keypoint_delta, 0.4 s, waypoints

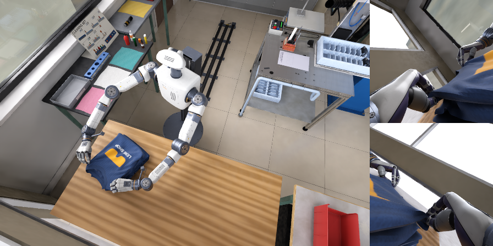R -656 1222 366, 8 59 -80, 6 -80 -59, 0, tips 15 39 125, 22 52 126, 4 50 125, -13 47 122, -27 49 110. L -461 1225 221, -81 59 -3, 59 81 2, 1, tips 15 -34 125, 21 -50 126, 4 -49 126, -13 -47 122, -28 -49 109. Base. Camera 1333, -1 88 48, 100 1 0

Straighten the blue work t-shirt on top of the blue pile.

R500514502t501515495i499490497m500497499r500500500 L500512501497496502503504502t501487496i499508497m500505498r500499500l500500500 B500500501
